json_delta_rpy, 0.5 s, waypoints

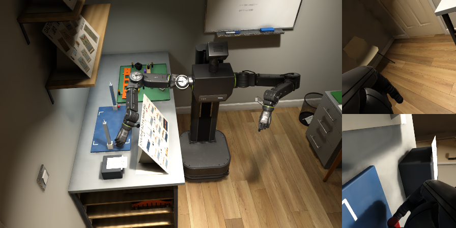R 427 -643 39, -7 -61 -79, 100 -3 -7, 4, tips 13 28 105, 13 51 106, 6 38 52, -8 36 47, -18 35 43. L 470 222 160, 0 0 -100, -90 45 0, 14, tips 13 -21 105, 12 -58 105, 6 -36 62, -9 -34 56, -18 -33 50. Base. Camera 1587 -360 1386, -72 3 -69, 6 100 -2

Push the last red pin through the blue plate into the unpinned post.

{"right": {"position": {"x": 0.7, "y": -12.1, "z": -0.1}, "rotation": {"roll": 0.5, "pitch": 0.1, "yaw": 0.5}, "grip": 0.00, "thumb": {"thumb_x": 0.8, "thumb_y": 11.0, "thumb_z": -3.5}, "index": {"index_x": 1.8, "index_y": -11.0, "index_z": -3.4}, "middle": {"middle_x": 0.0, "middle_y": -0.5, "middle_z": 0.6}, "ring": {"ring_x": -0.1, "ring_y": 0.2, "ring_z": -0.1}, "little": {"little_x": 0.5, "little_y": -0.5, "little_z": 0.5}}, "left": {"position": {"x": 0.1, "y": 0.1, "z": -0.1}, "thumb": {"thumb_x": 0.0, "thumb_y": -0.1, "thumb_z": 0.0}, "index": {"index_x": -0.1, "index_y": 0.2, "index_z": 0.0}, "middle": {"middle_x": -0.1, "middle_y": -0.3, "middle_z": -0.5}, "ring": {"ring_x": -0.1, "ring_y": 0.1, "ring_z": -0.1}, "little": {"little_x": 0.3, "little_y": -0.1, "little_z": 0.1}}}
